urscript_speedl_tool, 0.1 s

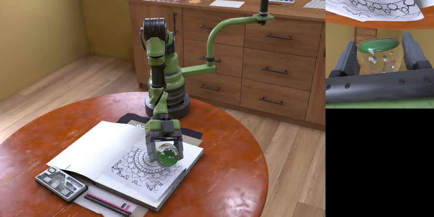R -27 646 790, 9 64 -76, 92 24 31, 69. Camera 736, -3 52 85, 100 6 0

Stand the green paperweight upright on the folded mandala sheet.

speedl(in_tool([0.074, -0.125, 0.001, 0.18, 0.17, 0.66]), a=5)
rq_move(94)
